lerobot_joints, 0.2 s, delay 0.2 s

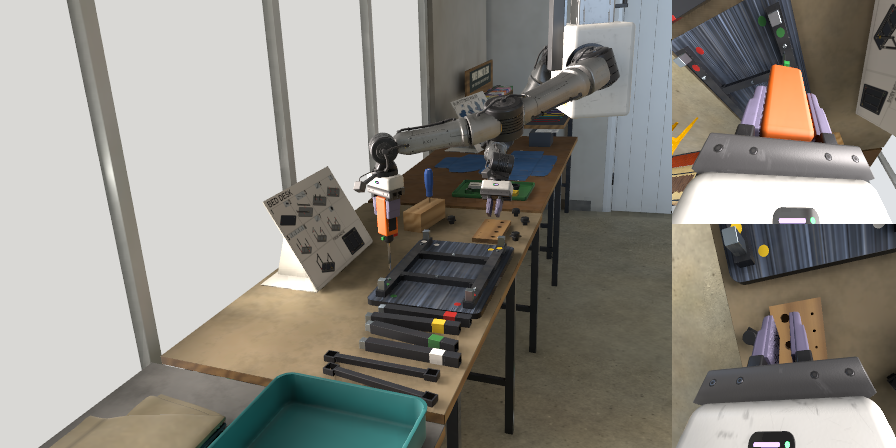R joints 34 13 -86 105 21 -57 21, 316 136 96, 22 58 -79, 94 -34 1, 16. L joints 71 41 -69 35 76 -83 -146, 645 526 239, 0 -1 -100, 65 -76 0, 42. Torso joints 468. Base. Camera 565 2134 754, 13 -94 -32, -99 -11 -8
{"right_j1.pos": 33.7, "right_j2.pos": 13.1, "right_j3.pos": -86.2, "right_j4.pos": 104.7, "right_j5.pos": 21.2, "right_j6.pos": -57.5, "right_j7.pos": 21.4, "right_grip.pos": 17, "left_j1.pos": 71.1, "left_j2.pos": 40.8, "left_j3.pos": -69.2, "left_j4.pos": 35.3, "left_j5.pos": 75.6, "left_j6.pos": -83.3, "left_j7.pos": -146.4, "left_grip.pos": 44, "t1.pos": 468.4, "forward.pos": 0.0, "left.pos": 0.0, "turn_left.pos": 0.0}

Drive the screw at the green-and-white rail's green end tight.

{"right_j1.pos": 33.8, "right_j2.pos": 13.0, "right_j3.pos": -86.2, "right_j4.pos": 104.6, "right_j5.pos": 21.2, "right_j6.pos": -57.3, "right_j7.pos": 21.3, "right_grip.pos": 17, "left_j1.pos": 70.9, "left_j2.pos": 38.6, "left_j3.pos": -69.1, "left_j4.pos": 30.7, "left_j5.pos": 75.2, "left_j6.pos": -81.7, "left_j7.pos": -148.6, "left_grip.pos": 34, "t1.pos": 468.5, "forward.pos": 0.1, "left.pos": 0.1, "turn_left.pos": 0.0}
